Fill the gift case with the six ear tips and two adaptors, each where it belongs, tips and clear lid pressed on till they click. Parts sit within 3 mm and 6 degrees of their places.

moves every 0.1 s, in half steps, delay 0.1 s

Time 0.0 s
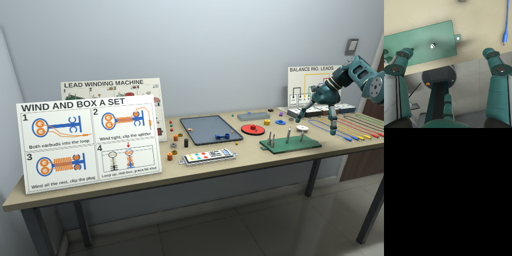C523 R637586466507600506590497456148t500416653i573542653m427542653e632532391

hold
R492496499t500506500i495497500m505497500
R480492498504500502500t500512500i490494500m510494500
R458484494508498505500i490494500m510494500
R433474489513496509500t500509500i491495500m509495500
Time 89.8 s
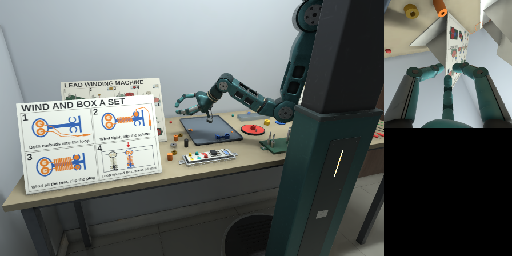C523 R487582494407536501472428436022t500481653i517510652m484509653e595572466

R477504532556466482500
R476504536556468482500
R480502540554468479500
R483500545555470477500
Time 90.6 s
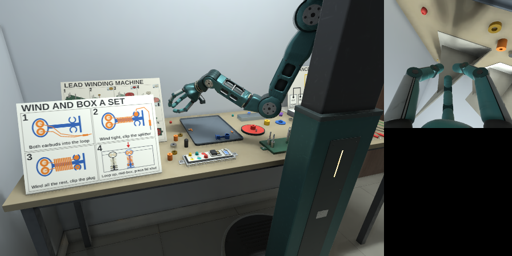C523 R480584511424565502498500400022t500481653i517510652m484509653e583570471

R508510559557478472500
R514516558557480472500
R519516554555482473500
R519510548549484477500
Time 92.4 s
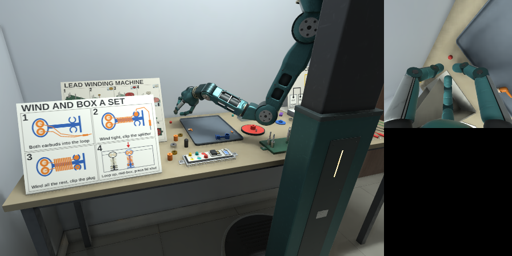C523 R485598530444576532529554421022t500481653i517510652m484509653e582580473

hold
hold
hold
R491504505497498492500
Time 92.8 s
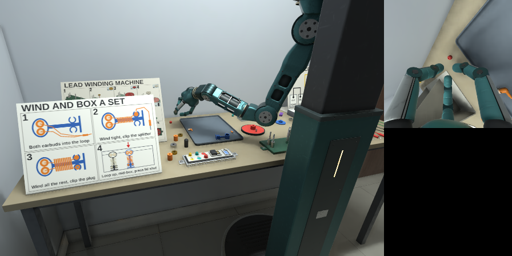C523 R485598530444576532529554421022t500481653i517510652m484509653e582580473

R481508510492498483500
R472510515486500475500
R470514515483500470500
R470512515481500466500
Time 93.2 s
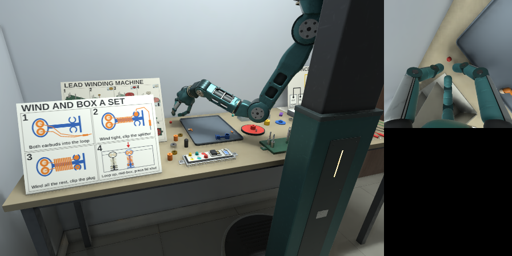C523 R481600533457587524537542417022t500481653i517510652m484509653e571575478

R475512514481500466500
R477512512481500466500
R479516510481500466500
R479520512481500466500
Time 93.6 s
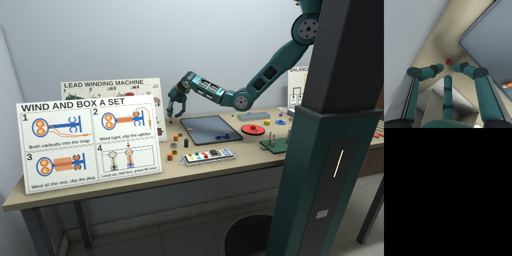C523 R476604535480597511545519413022t500481653i517510652m484509653e555564486

R481528510481500468500
R485534509486500475500
R491540505490500483500
R498532502
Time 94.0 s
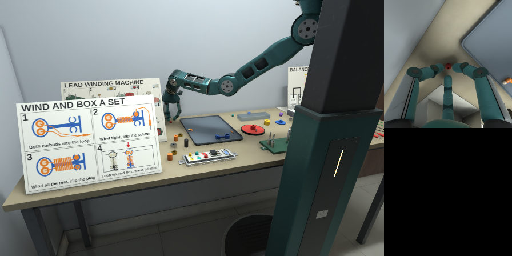C523 R473611536499600500547501412022t500481653i517510652m484509653e542550493

R500516500
R500506498
hold
hold
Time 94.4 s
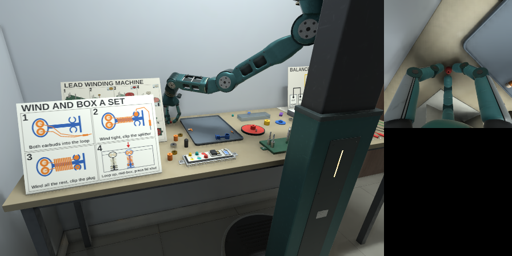C523 R473613536499600500547500412022t500481653i517510652m484509653e542549493

Rt500503500i498499500m503498500
Rt500505500i496498500m505497500
Rt500505500
Rt500505500i496498500m505497500
Rt500505500i496498500m505497500
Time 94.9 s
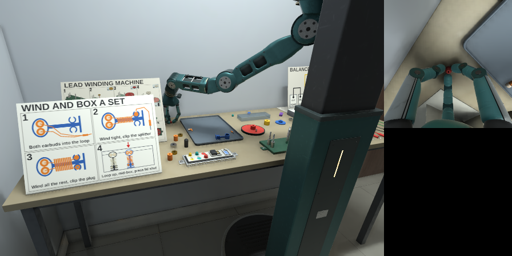C523 R473613536499600500547500412013t500486653i514508652m488507653e542549493

Rt500501500i498499500m503499500
Rt500502498i497498498m503498498
hold
hold
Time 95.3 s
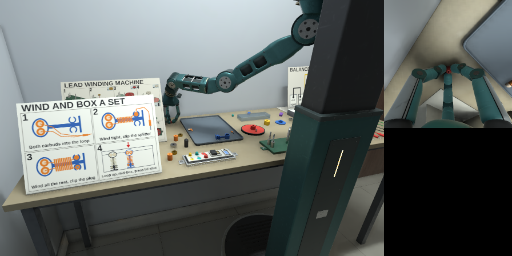C523 R473613536499600500547500412011t500487653i513508653m489506653e542549493

Ri498499499
hold
hold
R500498500
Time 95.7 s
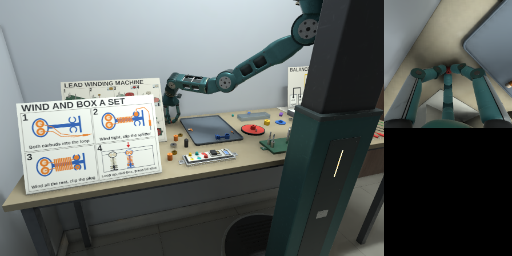C523 R473613536499600500547500412011t500487652i513508652m489506652e542549493

R500488500e500486500
R500472500e500470500
R500456500e500456500
R500448500e500454500
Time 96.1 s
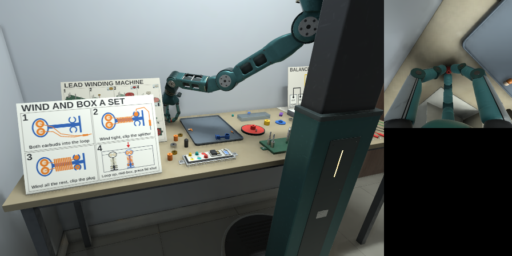C523 R473610536500600500547500412011t500487652i513508652m489506652e542546493

R500442500e500456500
R500448500e500458500
R500456500e500456500
R502458500e500456500
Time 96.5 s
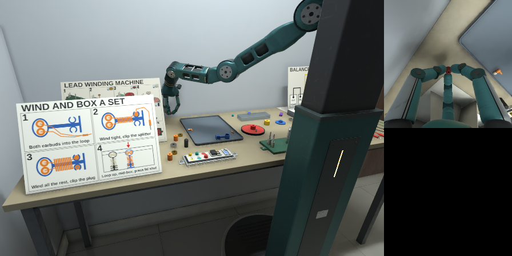C523 R473598536499600500547500412011t500487652i513508652m489506652e542534493

R500458500e500454500
R500456500e500454500
R500454500e498454500
R500454500e500456500
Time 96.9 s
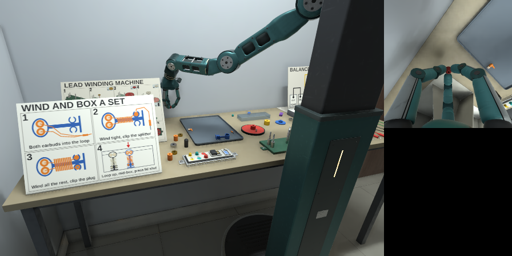C523 R473588536499600500547500412011t500487652i513508652m489506652e542525493

R500462500t500501500i497498499m502499499e500456500
R502474500e498458500
hold
hold
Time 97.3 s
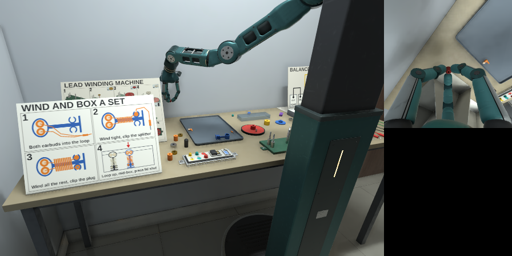C523 R474581536499600500547500412011t500486652i513508653m489506653e542517493

hold
R498498500
hold
R500498498
R505498488502500502500
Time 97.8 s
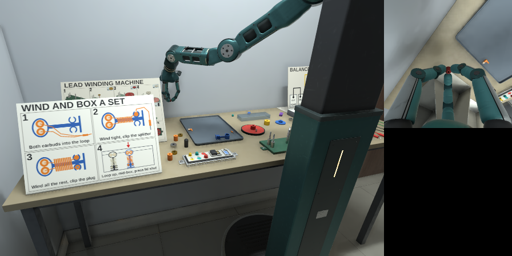C523 R473582536499600500547500412011t500486652i513508653m489506653e542517493

R513500473503500506500
R523502454507500515500
R530500439510502521500
R535500429513502527500
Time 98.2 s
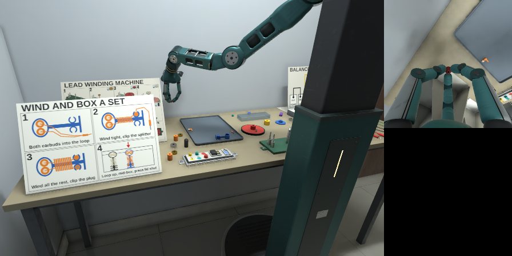C523 R476582530492600503546507412011t500486652i513508653m489506653e552531485

R535500427513504531500
R537502427511504535500
R535502429510502537500
R533502429508502537500
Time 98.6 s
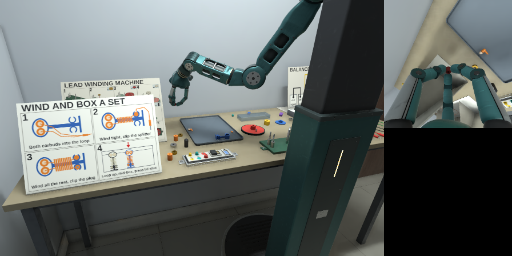C523 R483581515469594513540525412011t500486652i513508653m489506653e573545472

R533502427506502537500
R538502421502502536500
R541502414496500536500
R543502408491500525500
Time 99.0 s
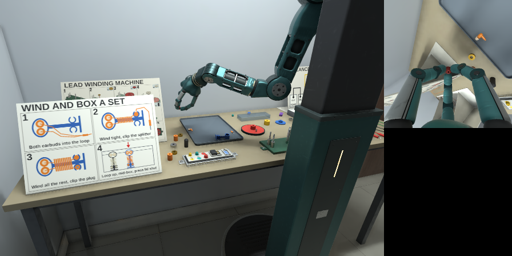C523 R489581501449584517532537413011t500486652i513508653m489506653e589550466

R544502404485500511500
R542500404480500494500
R538500405480500482500
R533500413481500472500
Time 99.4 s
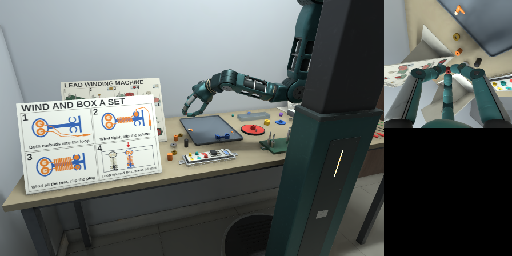C523 R498581481441580511528532410011t500486652i513508653m489506653e602551464

R530502419483500464500
R530506423486500460500
R530510425488500461500
R529520427492502461500
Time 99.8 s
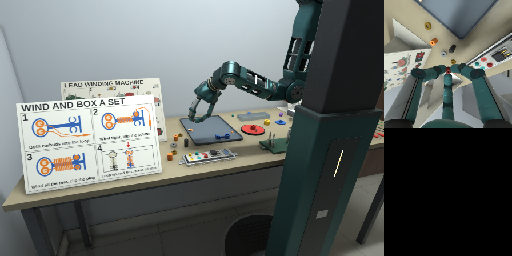C523 R505582464459591501532515406011t500486652i513508653m489506653e596551462

R527532428496502459500
R522554438500502460500
R517574449502502464500
R511580469501502472500
